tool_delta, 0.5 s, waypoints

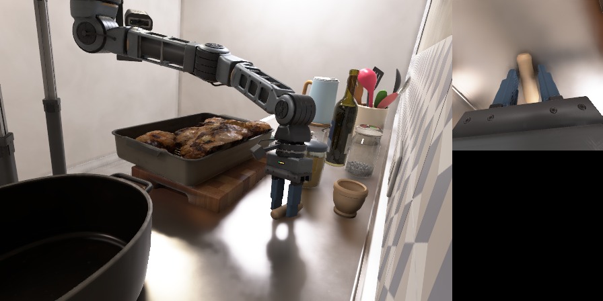R 162 341 599, 1 98 -19, -60 16 79, 36. Camera 360, 3 33 94, 100 -8 0

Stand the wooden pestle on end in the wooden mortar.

R519501500499433500500
